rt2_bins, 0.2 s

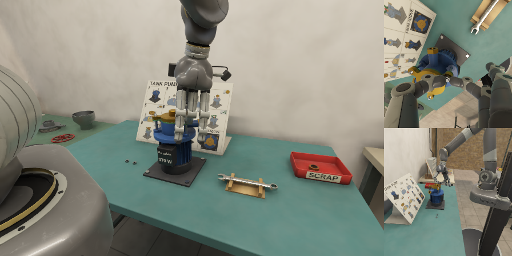R 465 97 202, 1 26 -97, -60 -77 -22, 6, tips 0 -17 158, 30 95 176, 0 13 159, -30 99 175. Camera 104 -285 371, 66 66 -36, 70 -71 -2

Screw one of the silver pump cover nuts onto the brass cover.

0 128 128 129 127 123 147 235 128 126 128 128 128 128 128 130 128 128 128 128
